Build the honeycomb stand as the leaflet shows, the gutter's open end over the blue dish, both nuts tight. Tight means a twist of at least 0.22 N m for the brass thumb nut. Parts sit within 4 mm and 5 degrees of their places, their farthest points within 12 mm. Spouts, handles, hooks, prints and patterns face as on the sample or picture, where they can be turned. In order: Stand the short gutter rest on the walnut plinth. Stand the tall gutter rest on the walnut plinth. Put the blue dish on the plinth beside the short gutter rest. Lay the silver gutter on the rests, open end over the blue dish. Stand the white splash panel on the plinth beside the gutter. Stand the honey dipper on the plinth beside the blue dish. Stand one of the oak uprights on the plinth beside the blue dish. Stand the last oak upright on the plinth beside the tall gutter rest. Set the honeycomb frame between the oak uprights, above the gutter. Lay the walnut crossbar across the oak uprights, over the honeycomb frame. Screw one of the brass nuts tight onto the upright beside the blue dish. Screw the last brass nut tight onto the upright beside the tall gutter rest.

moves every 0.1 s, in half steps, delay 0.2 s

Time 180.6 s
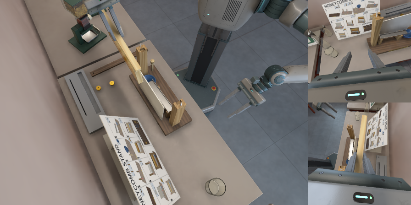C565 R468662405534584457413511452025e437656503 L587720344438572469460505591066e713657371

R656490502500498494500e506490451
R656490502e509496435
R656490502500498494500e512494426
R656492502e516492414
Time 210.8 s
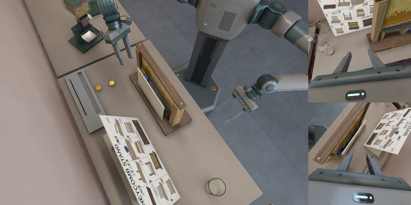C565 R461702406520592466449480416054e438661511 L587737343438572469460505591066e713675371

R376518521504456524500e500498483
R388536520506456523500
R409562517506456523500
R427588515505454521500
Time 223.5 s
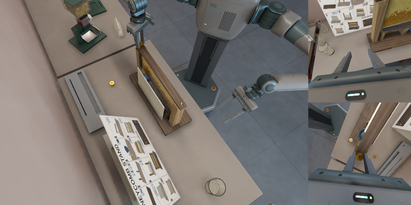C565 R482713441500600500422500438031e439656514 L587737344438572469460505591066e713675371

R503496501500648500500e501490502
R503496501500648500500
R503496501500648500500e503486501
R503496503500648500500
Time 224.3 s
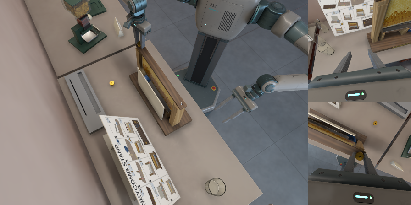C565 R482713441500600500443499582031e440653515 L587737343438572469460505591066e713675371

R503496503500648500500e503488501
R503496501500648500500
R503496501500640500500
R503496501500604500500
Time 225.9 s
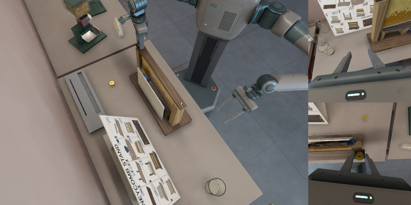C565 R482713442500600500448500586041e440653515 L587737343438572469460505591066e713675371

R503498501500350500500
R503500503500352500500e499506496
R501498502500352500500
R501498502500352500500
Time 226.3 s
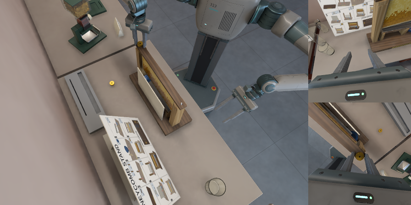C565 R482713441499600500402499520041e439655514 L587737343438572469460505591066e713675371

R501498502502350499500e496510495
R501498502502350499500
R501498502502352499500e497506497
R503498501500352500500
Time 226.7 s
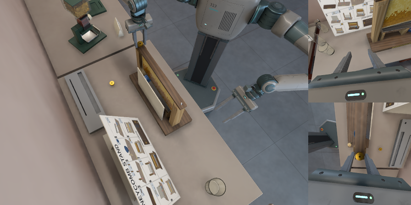C565 R482713442499600500419500442041e439656514 L587737344438572469460505591066e713675371

R503498501500352500500
R503498503500350500500e499506496
R501498504500352500500
R501498504500352500500
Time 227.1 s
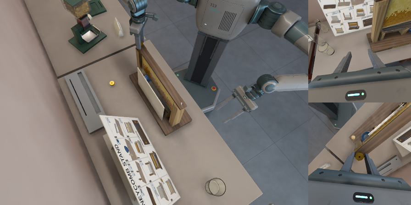C565 R482713441499600500487500401041e439658513 L587737343438572469460505591066e713675371

R501498502500352500500e499506496
R501500502502350499500
R501498502502350499500
R503498501500350500500
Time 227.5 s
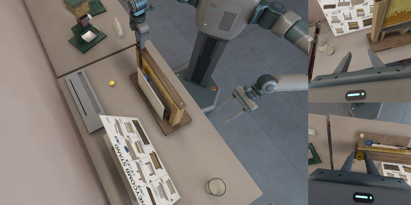C565 R482713442500600500564500423041e439659514 L587737344438572469460505591066e713675371

R503498501500352500500e498508494
R501498502500352500500
R501498504500360500484
R501498502500398500500
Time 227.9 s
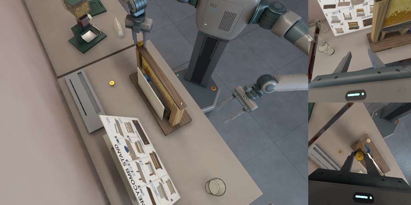C565 R482713441500600500600500494041e438660513 L587737343438572469460505591066e713675371

R503498501500444500500
hold
R503498501500494500492
hold
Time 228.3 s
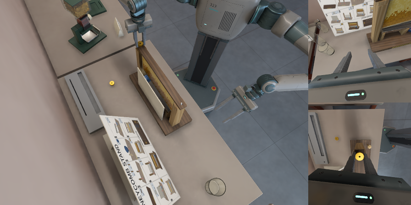C565 R482713442500600500593500537032e438662512 L587737344438572469460505591066e713675371

hold
hold
R503498501500546500500e502488499
R503498501500592500500
R503498501498630501500
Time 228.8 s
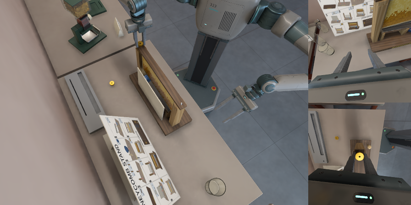C565 R482713442500600500594500534031e438661512 L587737344438572469460505591066e713675371

R503498501500642500500
R501498502500648500500e502492499
R501498502500648500500
R503498503500650500500
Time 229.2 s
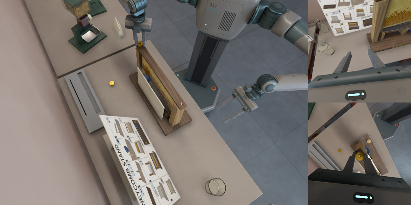C565 R482713441500600500592500462031e438660513 L587737344438572469460505591066e713675371

R503498503500650500500e503486501
R503498503500650500500
R503498501500648500500
R503498501500648500500
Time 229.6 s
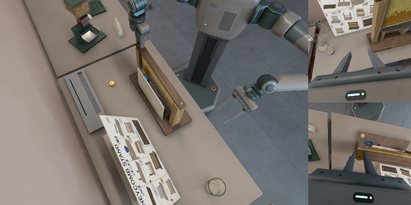C565 R482713442500600500534500406031e439658514 L587737343438572469460505591066e713675371

R501498502500648500500e502490499
R501498502500650500500
R503498503500650500500
R503498503500650500500e501490502
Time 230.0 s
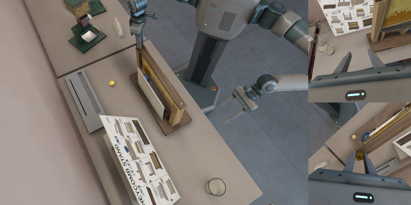C565 R482713441499600500455500411031e439657514 L587737343438572469460505591066e713675371

R503498503500648500500
R503498501499648498500
R503498501498650501500e502490499
R503498501498650501500
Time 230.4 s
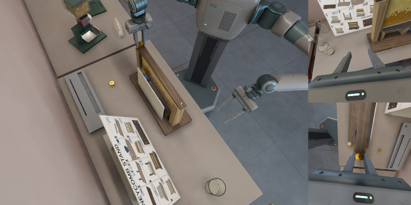C565 R482713442499600500404499473031e439655514 L587737343438572469460505591066e713675371

R503498501498650501500
R503498501497650499500e503490503
R501498502497650499500
R501498502498648501500
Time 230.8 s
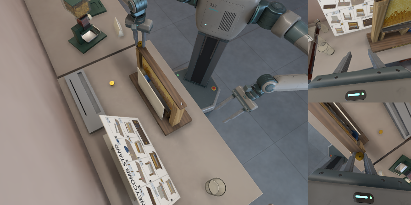C565 R482713442499600501415499552031e440654514 L587737344438572469460505591066e713675371

R503498501498648501500e501488504
R503498501498648501500
R503498501498650501500
R503498501498650501500e503488501
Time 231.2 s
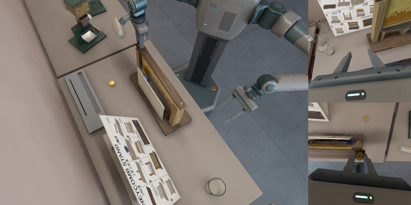C565 R482713442500600501480499598031e440652515 L587737344438572469460505591066e713675371

R503498501498642501500
R503498501498604501500
R503498501498558501510
R503498501498522501500
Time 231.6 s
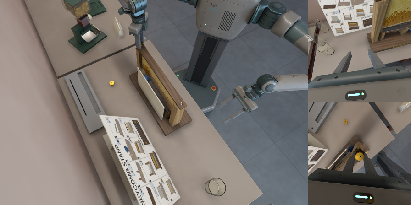C565 R482713442500600500554500584031e440651515 L587737343438572469460505591066e713675371

R501500502500494500500
R501500502500452500500
R501500502500406500500e499504496
R501498502500374500500
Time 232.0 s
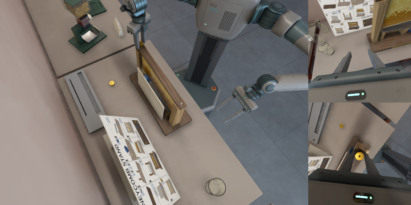C565 R482713442500600500556500583041e440651515 L588737343438572469460505591066e713675371

R501498504500358500500
R501498504500354500500e499508496
R501498502500352500500
R501498502500350500500
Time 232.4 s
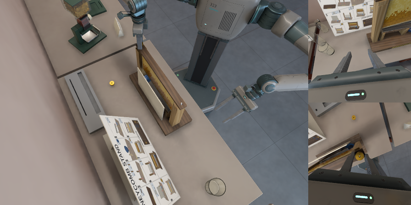C565 R482713442500600500487500599041e440653515 L587737343438572469460505591066e713675371

R503498501500350500500e498506494
R503500501500350500500
R503498501500352500500
R501498502500352500500
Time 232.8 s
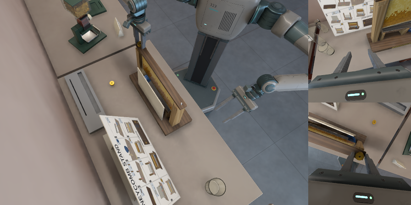C565 R482713442500600500425500566041e440654515 L587737343438572469460505591066e713675371

R501498502500352500500e499506496
R501498502500350500500
R501498504500350500500
R501498504502350499500
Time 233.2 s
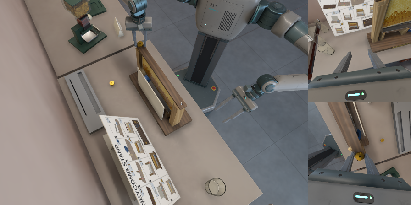C565 R482713441499600500402499479041e439655514 L587737343438572469460505591066e713675371

R501498502502350499500e497510492
R503500501502352499500
R503500501500352500500e499504496
R503498501500352500500
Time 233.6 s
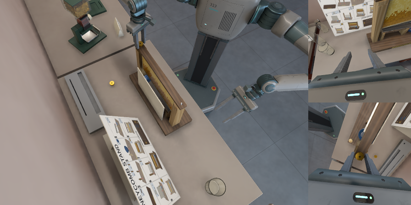C565 R482713442500600500449500414041e439657514 L587737343438572469460505591066e713675371

R501498502500350500500
R501498504500350500500e500506494
R501498504500350500500
R501498502500350500500
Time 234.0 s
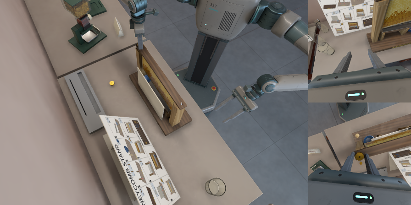C565 R482713442500600500528500404041e439658513 L587737344438572469460505591066e713675371

R501498502500352500500
R503498501500352500500e499508492
R503500501502352499500
R501498502500350500500e501500496
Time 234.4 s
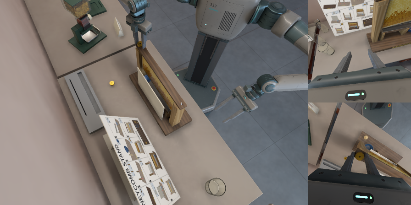C565 R482713442500600500590500456041e438660513 L587737343438572469460505591066e713675371

R501498502500358500484
R501498502500398500500
hold
hold
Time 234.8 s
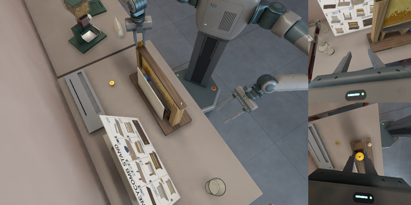C565 R482713441500600500595500530032e438661513 L587737343438572469460505591066e713675371

R501498504501494502492
hold
hold
hold
hold
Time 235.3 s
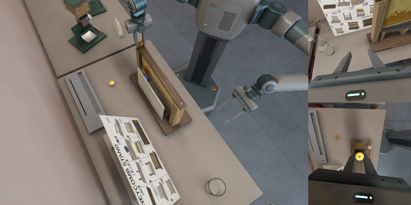C565 R482713442500600500592500539031e438661513 L587737343438572469460505591066e713675371

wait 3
R501500504
hold
hold
R499500504500546500500
R499500503500594500500
R501500502500630500500e501494497
R501500502501644502500
R501500504501648502500
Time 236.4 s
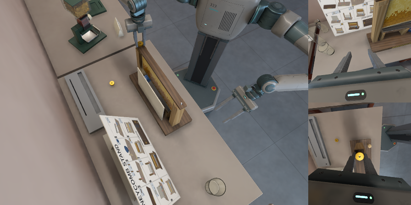C565 R482713442500600500599500511031e438661514 L587737343438572469460505591066e713675371

R501500504500650500500e503490497
R501500504500650500500
R501500502500652500500
R503500501502652499500e502490493
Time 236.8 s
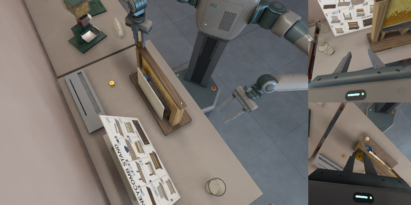C565 R482713442500600499576500435031e438660514 L587737343438572469460505591066e713675371

R503500501502652499500
R503498503500650500500e503486497
R503498503500650500500
R503498503500650500500
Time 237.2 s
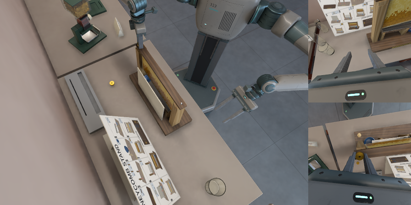C565 R482713442499600500503500400031e439658514 L587737344438572469460505591066e713675371

R503498501499652498500e503488501
R503498501499652498500
R503498501499652498500
R503498501499650498500
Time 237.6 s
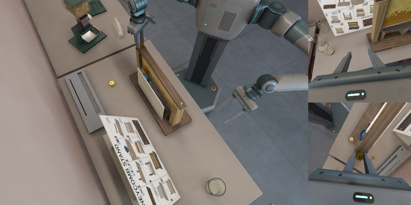C565 R482713442499600500428500430031e439656514 L587737343438572469460505591066e713675371

R503498501497650499500e503492501
R503498501498650501500
R503498501498652501500e501488504
R503498501498652501500
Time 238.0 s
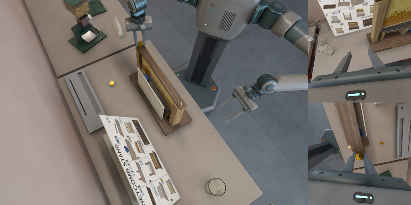C565 R482713442499600501400499506031e439655514 L587737344438572469460505591066e713675371

R501498502498652501500e503488503
R501498502498650501500
R501498502498650501500
R501498502498650501500e503490501
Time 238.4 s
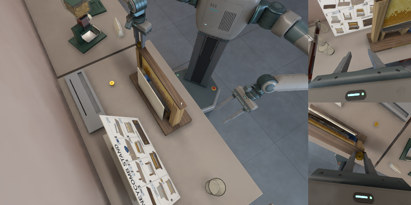C565 R482713442500600501438499578031e440653515 L587737343438572469460505591066e713675371

R501498502498650501500
R501498502498640501500
R501498502499622503500e503488497
R501498502501584502500
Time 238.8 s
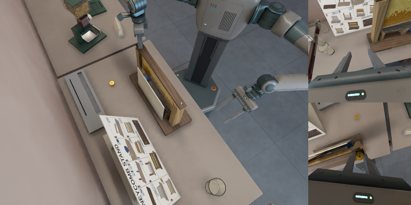C565 R482713442500600500516500599031e440652516 L587737343438572469460505591066e713675371

hold
hold
R501498502501506502500
hold
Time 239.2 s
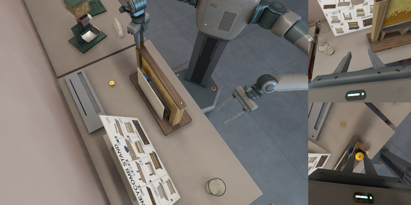C565 R482713442500600500557500582031e440651516 L587737343438572469460505591066e713675371

hold
hold
R501498502501498502510
R501500502500488500500
R501500502500452500500
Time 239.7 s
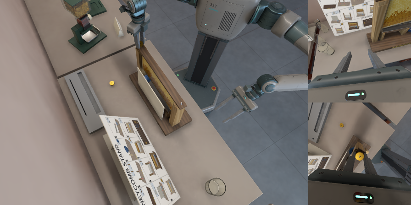C565 R482713442500600500558500581031e440651516 L587737343438572469460505591066e713675371

R501500502500412500500e499504496
R501498502498382501500
R503498503500366500500
R503498503500362500500e498506494
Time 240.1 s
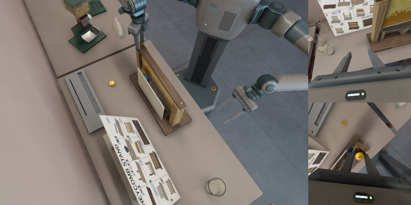C565 R482713442500600500533500594041e440652516 L587737343438572469460505591066e713675371

R503498501500360500500
R501498502500360500500
R501500502500360500500e496510495
R501500502500360500500
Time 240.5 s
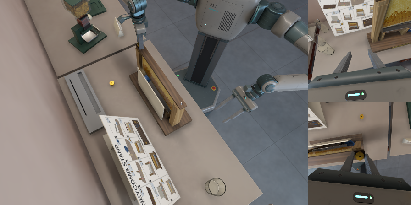C565 R482713442500600500459500591041e440654515 L587737343438572469460505591066e713675371

R501498502500360500500e499502496
R501498502500360500500
R503498501500368500484
R503498503500404500500
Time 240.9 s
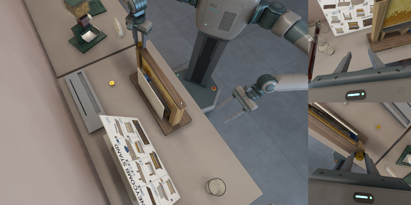C565 R482713442500600500407500536041e439655515 L587737343438572469460505591066e713675371

hold
R501498504499480498500
R501498504500496500492
hold
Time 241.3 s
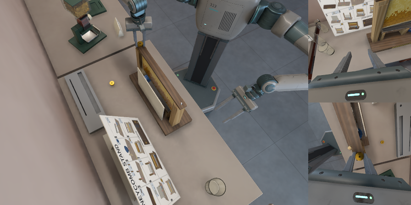C565 R482713442499600500401499487032e439656514 L587737343438572469460505591066e713675371

R503498501
hold
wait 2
R503498501500546500500
R503498501500592500500e500492500
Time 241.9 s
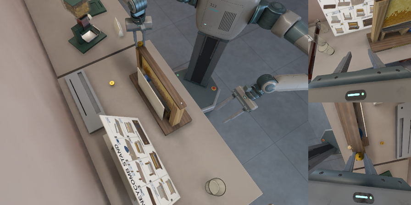C565 R482713442499600500401499486032e439656514 L587737344438572469460505591066e713675371

R503498501500630500500
R501498504498640501500
R501498504498628501500e503488503
R501498504498608501500
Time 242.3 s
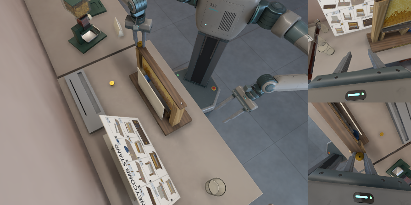C565 R482713442500600501410499543032e439655514 L587737343438572469460505591066e713675371

R503498501498594501500
R503498501500586500500
R503498501500584500500
R503498501500582500500
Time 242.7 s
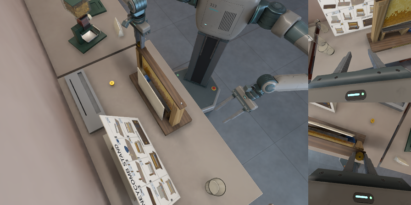C565 R482713442500600500442500582032e440654515 L587737344438572469460505591066e713675371

R503498501498582501500
R503498501498582501500e504488499
R501498502498582501500
R501498502498582501500
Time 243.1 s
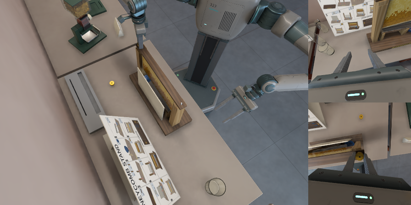C565 R482713442500600500490500599032e440653515 L587737343438572469460505591066e713675371

R501498502498588501500
R503498501500592500500
R503498501500570500500
R503498501500542500500
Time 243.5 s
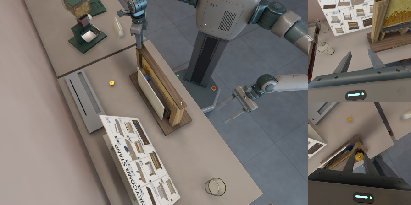C565 R482713442500600500537500593032e440652516 L587737343438572469460505591066e713675371

hold
hold
hold
hold
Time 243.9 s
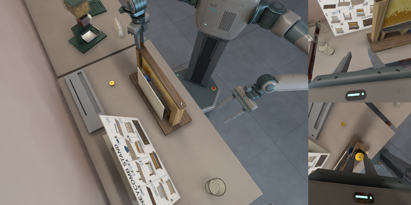C565 R482713442500600500553500585032e440652516 L587737343438572469460505591066e713675371

R501498502498496501510
R501498502498488501509
R501498502500452500500e501498496
R503500501500414500500
